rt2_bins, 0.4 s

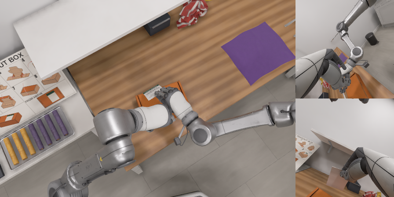R 687 78 196, 65 43 -63, 63 16 76, 0, tips 17 44 133, 18 55 135, 7 49 68, -11 47 60. L 547 103 327, 17 -13 -98, -7 99 -14, 18, tips 15 -27 134, 17 -75 135, 7 -47 80, -11 -44 72. Base. Camera 360 159 1136, 32 -4 -95, -21 -98 -3

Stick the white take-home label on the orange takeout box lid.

0 128 98 119 130 126 107 255 128 128 128 128 128 128 128 128 128 128 128 128 172 141 81 133 150 140 211 128 128 128 128 128 128 128 128 128 128 128 128 128 128 128
